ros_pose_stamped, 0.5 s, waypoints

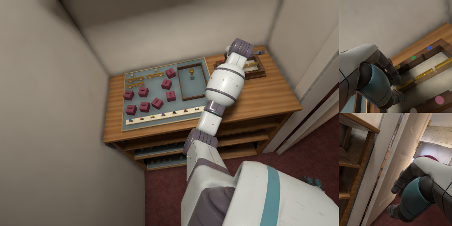R 428 -70 623, 56 13 -82, 83 -17 53, 30, tips 21 33 154, 30 83 155, 6 83 154. L 828 450 852, 6 5 -100, -81 -58 -8, 23, tips 22 -35 153, 31 -78 155, 5 -78 155. Base. Camera 61 249 1604, 38 40 -83, 51 -84 -18
right_pose: {position: {x: 0.4285, y: -0.0696, z: 0.6235}, orientation: {x: 0.719, y: 0.628, z: 0.263, w: 0.142}}
right_gripper: {position: 0.0297}
right_thumb: {thumb_x: 0.0210, thumb_y: 0.0330, thumb_z: 0.1537}
right_index: {index_x: 0.0297, index_y: 0.0835, index_z: 0.1550}
right_middle: {middle_x: 0.0059, middle_y: 0.0829, middle_z: 0.1543}
left_pose: {position: {x: 0.8284, y: 0.4503, z: 0.8520}, orientation: {x: -0.889, y: 0.455, z: -0.017, w: 0.035}}
left_gripper: {position: 0.0231}
left_thumb: {thumb_x: 0.0216, thumb_y: -0.0348, thumb_z: 0.1533}
left_index: {index_x: 0.0313, index_y: -0.0784, index_z: 0.1549}
left_middle: {middle_x: 0.0051, middle_y: -0.0783, middle_z: 0.1546}
base: {forward: 0.0000, left: 0.0000, turn_left: 0.000}

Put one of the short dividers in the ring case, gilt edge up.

right_pose: {position: {x: 0.4282, y: -0.0697, z: 0.6235}, orientation: {x: 0.719, y: 0.628, z: 0.263, w: 0.142}}
right_thumb: {thumb_x: 0.0209, thumb_y: 0.0331, thumb_z: 0.1538}
right_index: {index_x: 0.0297, index_y: 0.0831, index_z: 0.1546}
right_middle: {middle_x: 0.0059, middle_y: 0.0830, middle_z: 0.1543}
left_pose: {position: {x: 0.7367, y: 0.5822, z: 0.9330}, orientation: {x: -0.891, y: 0.452, z: -0.010, w: 0.043}}
left_gripper: {position: 0.0230}
left_thumb: {thumb_x: 0.0212, thumb_y: -0.0362, thumb_z: 0.1533}
left_index: {index_x: 0.0302, index_y: -0.0797, index_z: 0.1549}
left_middle: {middle_x: 0.0061, middle_y: -0.0799, middle_z: 0.1546}
base: {forward: 0.0000, left: 0.0001, turn_left: 0.000}
